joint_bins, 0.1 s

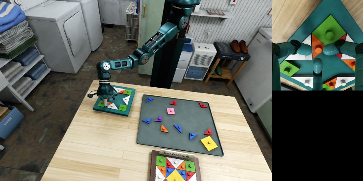R joints 44 54 50 33 -81 125, 551 -373 41, 0 0 -100, -98 -22 0, 24, tips 0 -20 136, 18 10 136, -18 10 136. Torso joints 603. Base. Camera 1057 -128 732, -68 -9 -73, -17 99 4

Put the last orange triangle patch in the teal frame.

123 129 135 129 120 128 41 128 128 128 128 128 128 128 128 128 128 128 128 128
